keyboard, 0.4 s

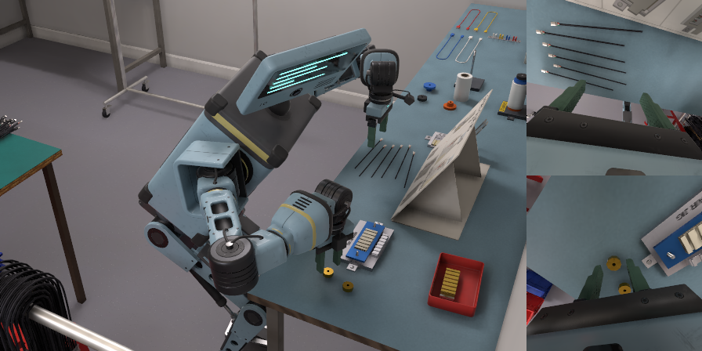R 145 1051 1155, -1 100 0, 83 1 55, 42. L 334 957 1630, 1 100 -1, -47 0 -88, 97. Base. Camera 1091, -1 56 83, 100 2 0

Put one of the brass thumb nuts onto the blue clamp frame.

R> d1 f21 s1 q3
